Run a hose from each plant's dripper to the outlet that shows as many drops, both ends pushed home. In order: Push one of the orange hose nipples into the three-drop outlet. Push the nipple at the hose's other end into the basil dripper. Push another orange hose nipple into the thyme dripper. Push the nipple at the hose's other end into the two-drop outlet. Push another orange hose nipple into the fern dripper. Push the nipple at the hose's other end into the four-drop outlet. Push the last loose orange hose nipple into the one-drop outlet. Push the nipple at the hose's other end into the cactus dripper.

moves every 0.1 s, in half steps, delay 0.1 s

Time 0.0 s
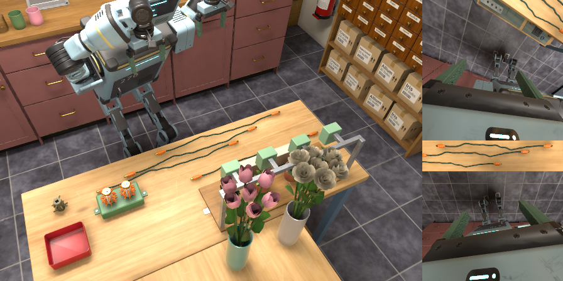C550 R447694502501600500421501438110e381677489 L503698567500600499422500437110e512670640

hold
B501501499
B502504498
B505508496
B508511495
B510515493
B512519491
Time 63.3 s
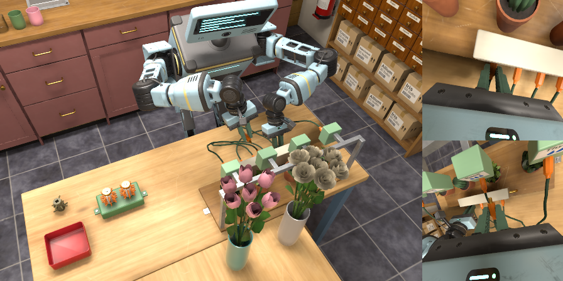C550 R537733451533594487412525458014e449706476 L577779474519591463410501456014e624719544

L501498498
L501498498499500502500
L500498497
hold
hold
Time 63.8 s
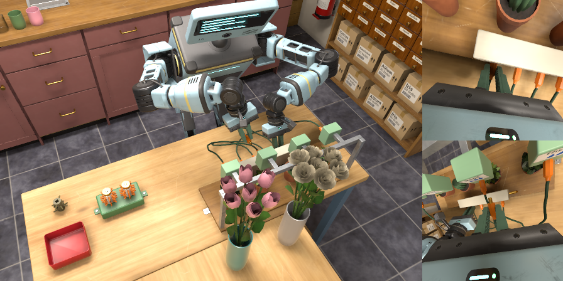C550 R538733450532594487412525459014e449706476 L577779474518591463410500456014e625719544

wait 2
L500498500498502499516
hold
L500500500500500500500
hold
R502500501 L499500502
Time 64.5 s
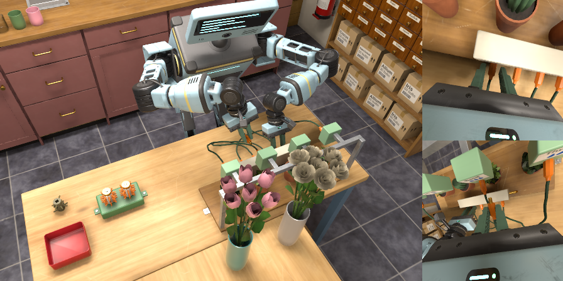C550 R538733450532594487412525459014e449706476 L577779474519591462410500457030e625719544

R511502505 L500490507
R524506514 L502476514
R547512528 L511460530
R567516537e554494506 L521446547
R582520543e568492511 L529434559
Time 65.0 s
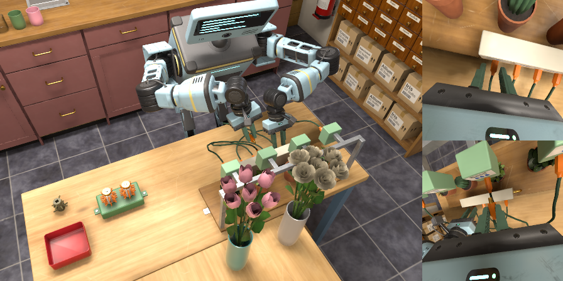C550 R543735453532594487412525459014e453706476 L578774477519591462410500456030e627717547

R588520542 L531426563
R592522535 L530422565e529462564
R591522527 L529420564e525462566
R585520515 L535426566
R574518505 L545434568
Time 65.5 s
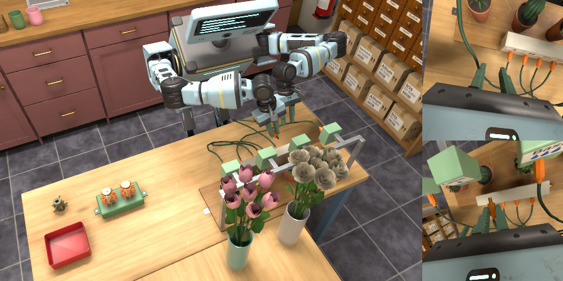C550 R567740463532594487412524459014e475706481 L586754494518591462410500457030e635707564

R554510499 L557446569
R532506496 L567458569
L567468564
L563476556
R498500499 L549486539
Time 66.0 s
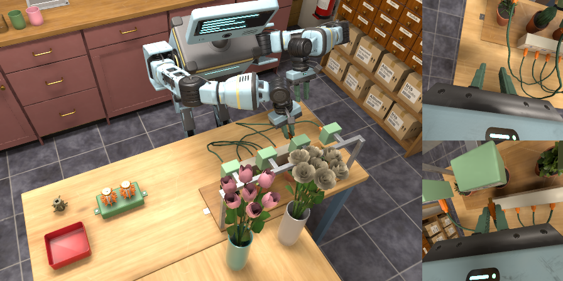C550 R579743463532594487412524459014e488708485 L601740513518591462410500457030e644709587

L532492525498498499500
L515498510
R500500500
hold
hold
